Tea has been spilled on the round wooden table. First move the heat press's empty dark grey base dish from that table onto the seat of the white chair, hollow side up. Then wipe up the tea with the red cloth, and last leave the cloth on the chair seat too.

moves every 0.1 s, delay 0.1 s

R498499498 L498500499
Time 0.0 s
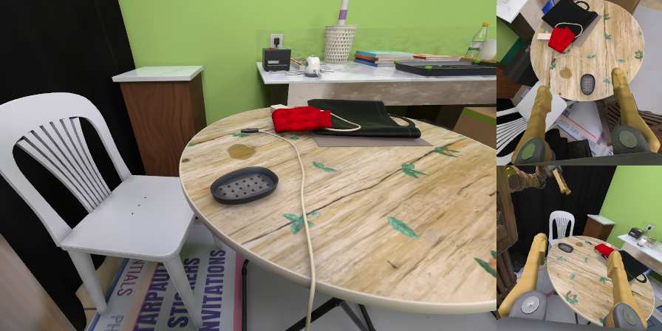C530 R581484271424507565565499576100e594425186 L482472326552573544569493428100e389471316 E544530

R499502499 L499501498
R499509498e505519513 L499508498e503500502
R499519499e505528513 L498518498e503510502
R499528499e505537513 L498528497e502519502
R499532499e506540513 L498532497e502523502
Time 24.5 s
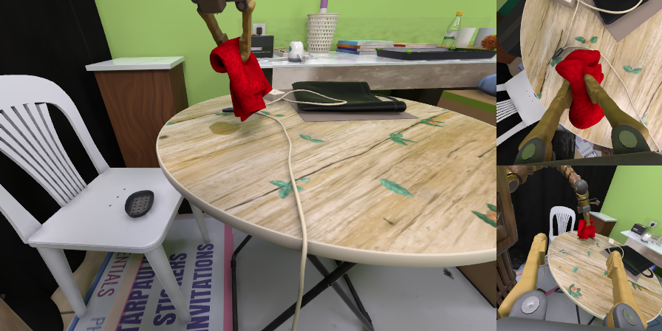C531 R578485279419507558558499581100e599426195 L493510365516587547594500467014e414435316 E540530

hold
hold
L497510499
L496523500
L494541501
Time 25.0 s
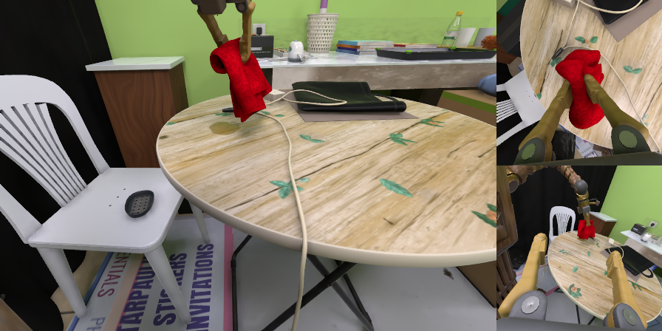C531 R578485279419507558558499581100e599426195 L493511366516587547594500467014e414435316 E540530

L492553501
L491555501500501499500
L491552500
L492545500
L491538499500500500500
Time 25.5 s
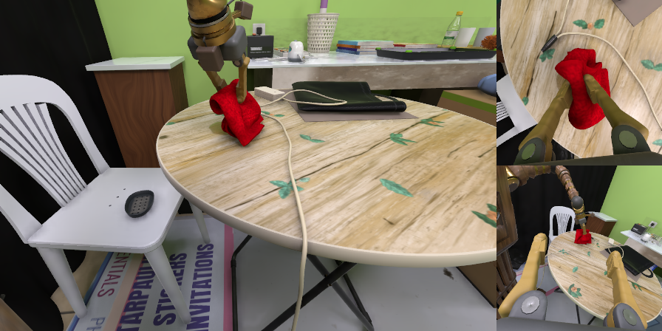C531 R578485279419507558558499581100e599426195 L491531367516587547595500467014e416442321 E540530

L485526494
L477516489
L469509491
L464507496
L463506506
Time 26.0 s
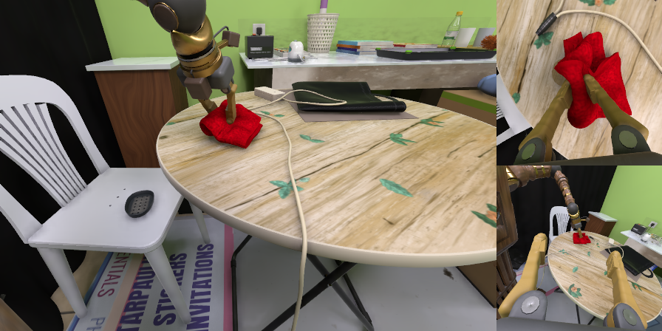C531 R578485279419507558558499581100e599426195 L484540365517586548595499468014e413449323 E540530

L465505514
L473504522
L483503528
L498503527
L513503521
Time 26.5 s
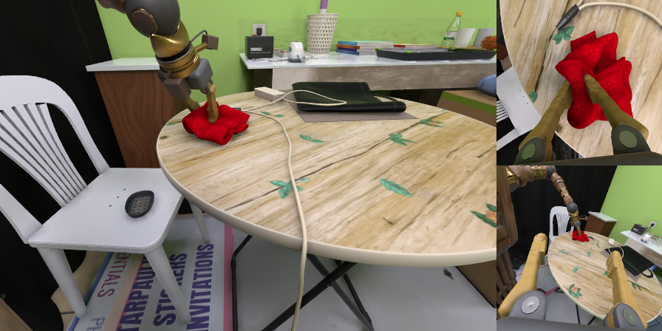C531 R578485279419507558558499581100e599427195 L475541371517587547595499467014e403453319 E540530

L525503510
L531503500
L532503489
L528503481
L518503473
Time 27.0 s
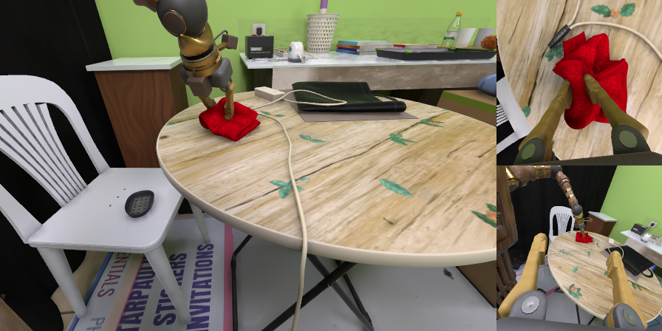C531 R578485279419507558558499581100e599426195 L485541374516586548595501468014e415449324 E540530

L505502469
L488503473
L475502481
L466503492
L462503502
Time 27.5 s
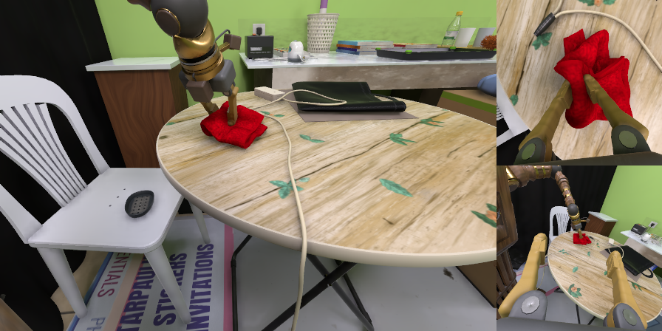C531 R578485279419507558558499581100e599426195 L485541365517586548595500467014e414449323 E540530

L464503512
L469502520
L481502526
L495502528
L511502523
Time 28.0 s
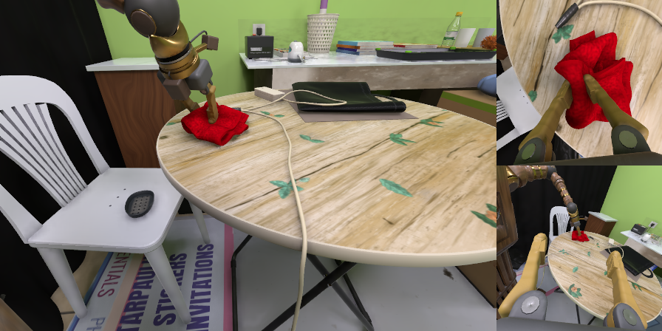C531 R578485279419507558558499581100e599426195 L475541369517586547594499467014e403452319 E540530

L523502514
L530502502
L532502491
L529502480
L522502473
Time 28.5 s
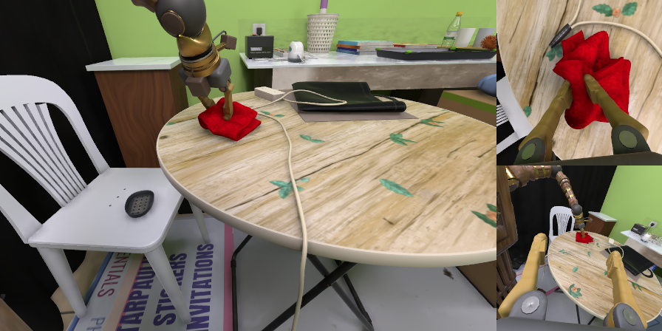C531 R578485279419507558558499581100e599426195 L483541375515586548595501468014e415449323 E540530

L507502470
L492502472
L477502480
L467502490
L463502501
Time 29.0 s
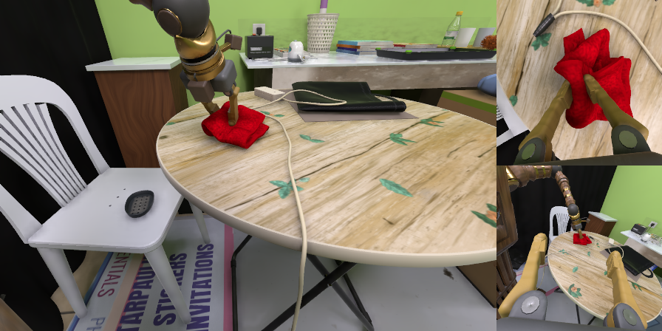C531 R578485279419507558558499581100e599426195 L485541365517586548595500467014e415449323 E540530

L463502510
L469502519
L475500525
L483489521
L488476514
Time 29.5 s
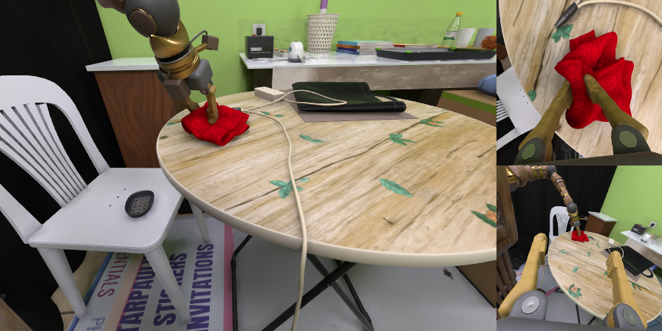C531 R578485279419507558558499581100e599426195 L475541370517587547594499467014e403452319 E540530

L490459506
L489446502
L484439500
L479440500500500501500
L464476491491493503500e506468487
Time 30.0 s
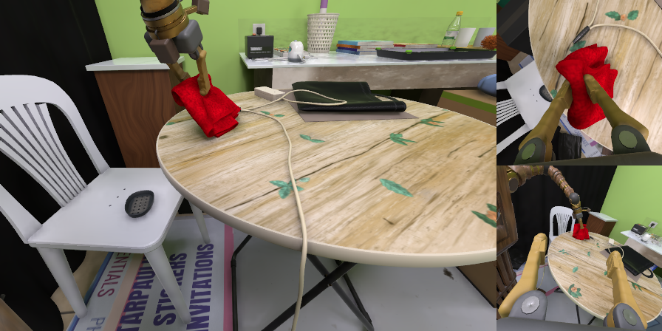C531 R578485279419507558558499581100e599426195 L471524373517586547595500468014e398447313 E540530

L477485492496505507500e491519501
L480468501502502500500e473580505
L485459506e471598508
L478455509e483571502
L477459507e495528499
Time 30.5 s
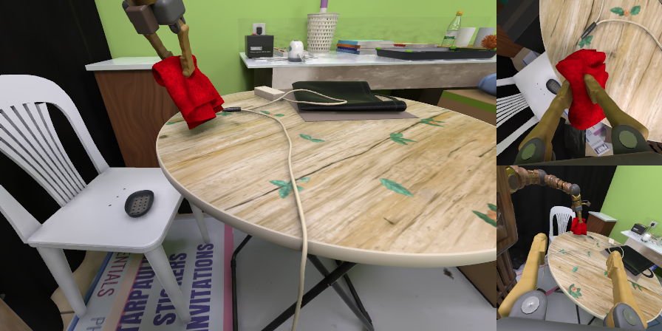C531 R578484279419507558558499581100e599426195 L464516372515589543594501466014e388465310 E540530

L483471502
hold
hold
hold
hold
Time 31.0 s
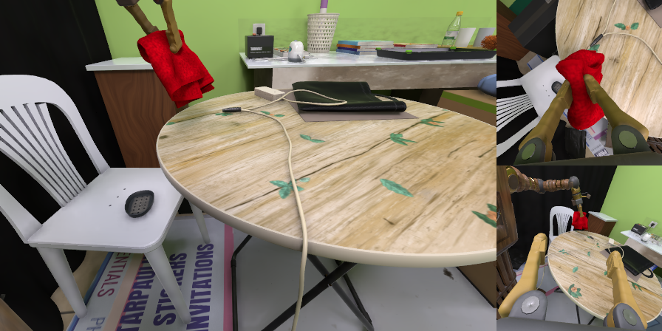C531 R578485279419507558558499581100e599426195 L459507374516586548595500467014e385479308 E540530

L496500497
hold
hold
hold
hold
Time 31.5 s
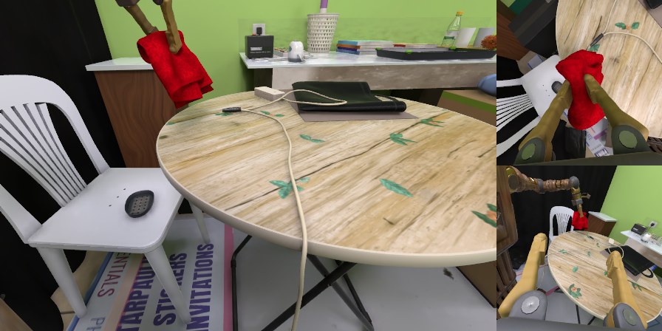C531 R578485279419507558558499581100e599426195 L459507374516587548595500468014e385480308 E540530

hold
hold
hold
hold
hold
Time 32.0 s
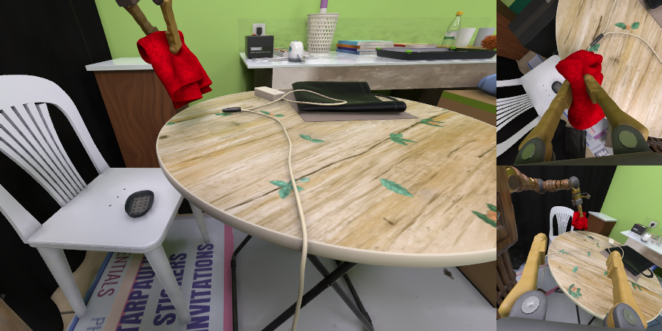C531 R578485279419507558558499581100e599426195 L459507374516587547595500468014e385480308 E540530

hold
hold
hold
hold
hold
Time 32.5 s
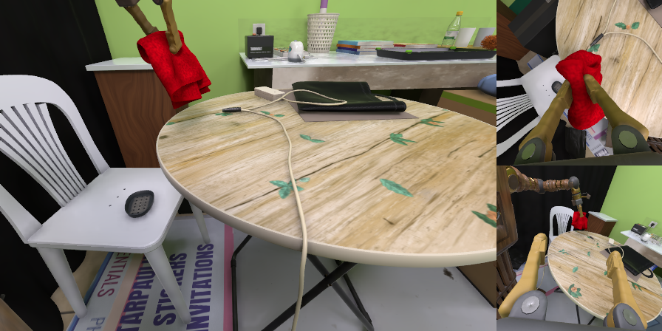C531 R578485279419507558558499581100e599426195 L459507374516587547595500468014e385480308 E540530

hold
hold
hold
hold
hold
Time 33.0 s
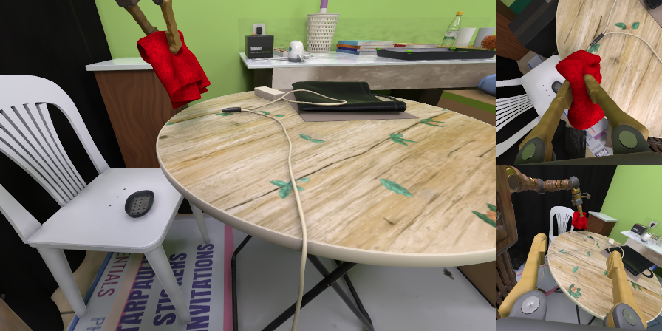C531 R578485279419507558558499581100e599426195 L459507374516587547595500468014e385480308 E540530

L497499497
L498499498
hold
L498499498e504473506
Re504510512 L498499498e505477505
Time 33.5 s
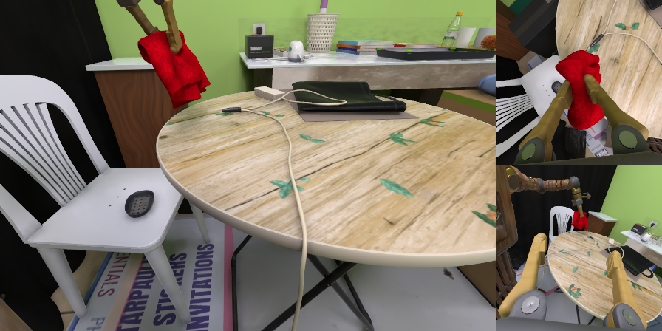C531 R578485279419507558558499581100e599426195 L460507374516587547595500468014e385479309 E540530

hold
hold
hold
hold
hold
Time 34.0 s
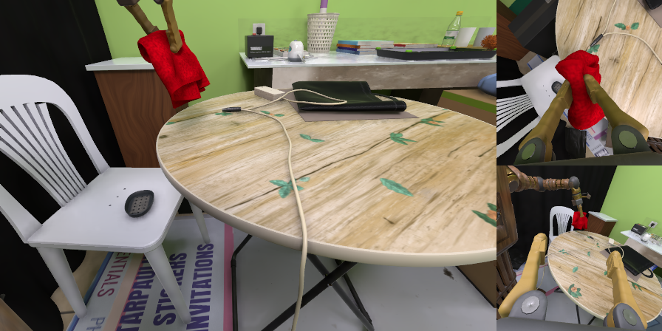C531 R578484279419507558558499581100e599426195 L460507374516586547595500467014e385477308 E540530

hold
hold
hold
hold
hold
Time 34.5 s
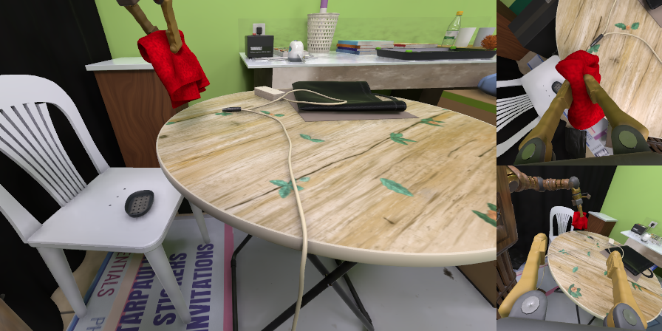C531 R578484279419507558558499581100e599426195 L459507374516586548595500467014e385477308 E540530

L487502500500499500500e503494502
Re503509513 L474505501500498500500e495493495
L457511504500495500500e487495486
L444518505500493500500e481493479
L430526507500491500500e476494471
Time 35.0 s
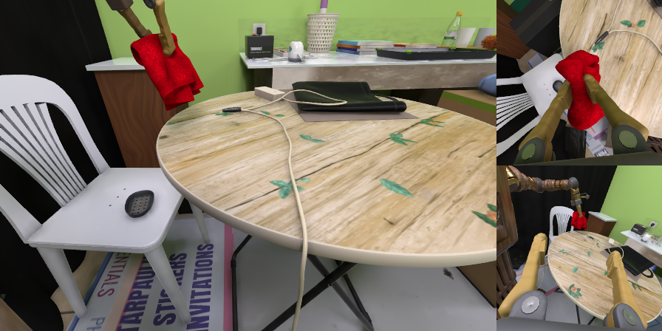C531 R578485279419507558558499581100e599426195 L455509374516587548595499469014e383479306 E540530

L419534509501490501500
L420539509501489501500
L434541507501491501500
L444546506500491501500
L446549506500491500500
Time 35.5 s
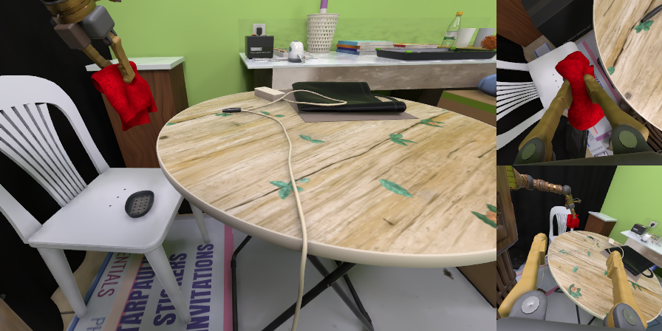C531 R578485279419507558558499581100e599427195 L430521377511586549598500480014e373480291 E540530

L448551505500491500500
L449552505500491500500
L450552505500491500500
L450552505500491500500
L450552505500491500500e507496516
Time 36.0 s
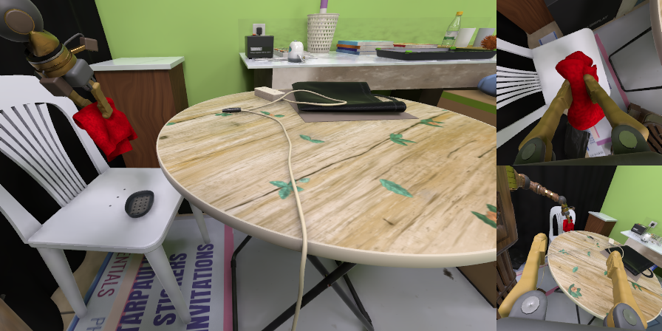C531 R578485279419507558558499581100e599426195 L408544380504587550600500492014e369481284 E540530

L451552505500491500500e509496519
L452553505500491500500
L454553505500491500500
L457556504500491500500
L461559503500491501500
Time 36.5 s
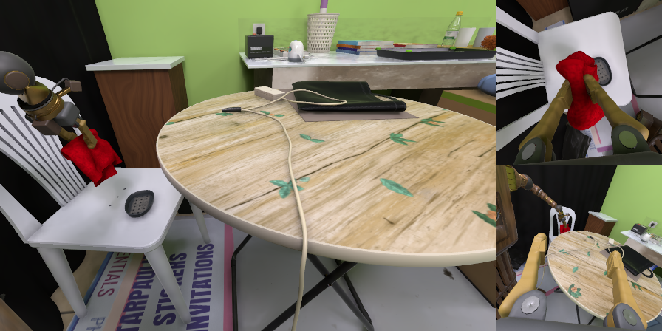C531 R578484279419507558558499581100e599426195 L389565382499587550600499503014e371481287 E540530

L466562502500491501500
L472562501500491501500
L479556500501491500500
Re505509512 L487550499500492500500e555519555
Re504510511 L493547498500493500500e553530544
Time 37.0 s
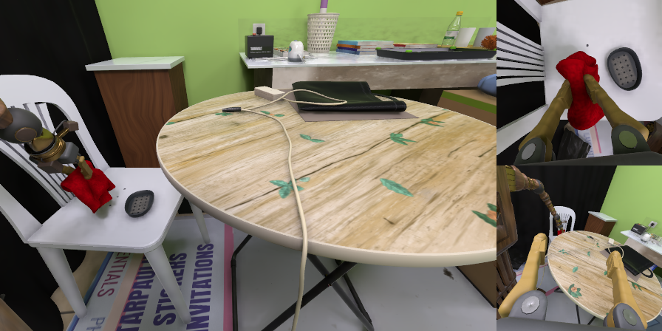C531 R578485279419507558558499581100e599426195 L377590383493587549599500514014e382482305 E540530

L495549496500493500500e552543533
L496551495500494500500
L497546495500495500500
L498537495
L500523496
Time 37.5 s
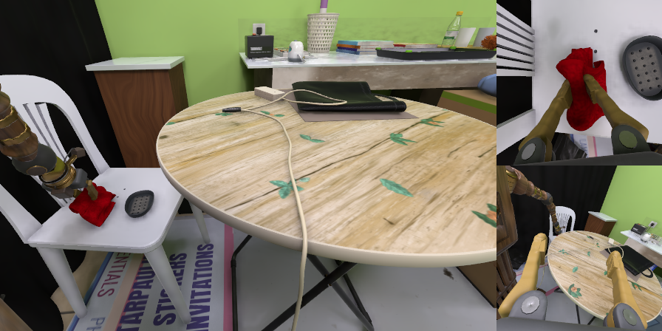C531 R578485279419507558558499581100e599426194 L375609382490587549598499521014e400496317 E540530

hold
hold
hold
hold
hold
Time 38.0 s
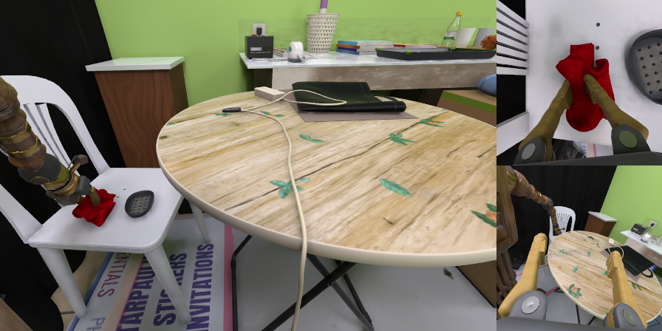C531 R578485279419507558558499581100e599427195 L374613382490587549598499522014e404504318 E540530

hold
hold
L501499496500500500500
hold
hold
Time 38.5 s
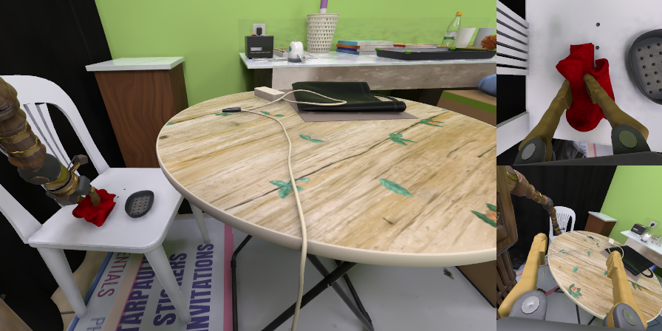C531 R578485279419507558558499581100e599427195 L374613382490587549598499521014e404504318 E540530

hold
hold
L501500497500499500540
L501500497500499500540
L501500496500499500540
